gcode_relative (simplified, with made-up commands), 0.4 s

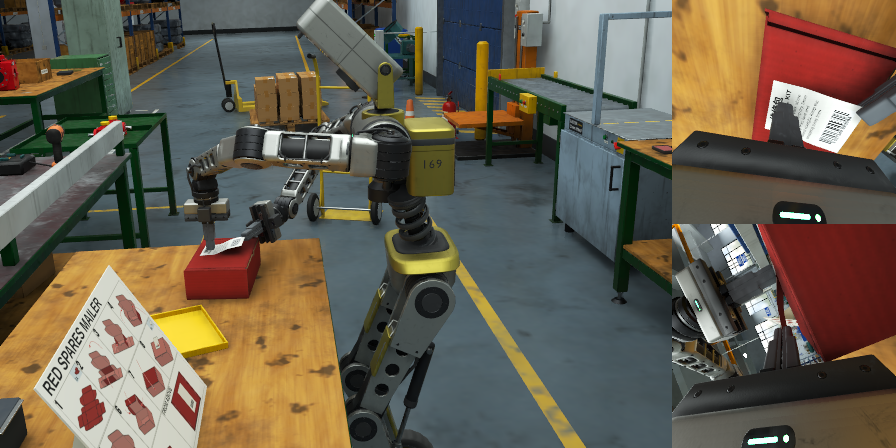R 401 -91 907, 47 88 -9, -22 2 -97, 0. L 495 -64 895, 0 -1 -100, -100 6 0, 0. Base. Camera 201 1710 1514, -2 -95 -31, -100 3 -3

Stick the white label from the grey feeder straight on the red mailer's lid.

T1 G91 G1 X0.1 Y0.0 Z0.7 A0.0 B0.0 C0.0 S15.1
T2 G91 G1 X0.2 Y0.7 Z-8.3
